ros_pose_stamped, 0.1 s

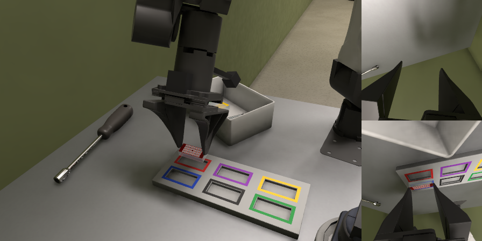R 259 -53 48, -7 45 -89, -99 -15 0, 44. L 322 302 106, 53 1 -85, 37 90 24, 75. Camera 37 243 338, 53 -65 -55, -80 -60 -6
right_pose: {position: {x: 0.2590, y: -0.0535, z: 0.0480}, orientation: {x: -0.737, y: 0.634, z: 0.178, w: 0.151}}
right_gripper: {position: 0.0444}
left_pose: {position: {x: 0.3217, y: 0.3017, z: 0.1057}, orientation: {x: 0.218, y: 0.936, z: 0.065, w: 0.268}}
left_gripper: {position: 0.0750}

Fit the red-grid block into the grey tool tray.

right_pose: {position: {x: 0.2596, y: -0.0539, z: 0.0399}, orientation: {x: -0.736, y: 0.635, z: 0.180, w: 0.153}}
right_gripper: {position: 0.0337}
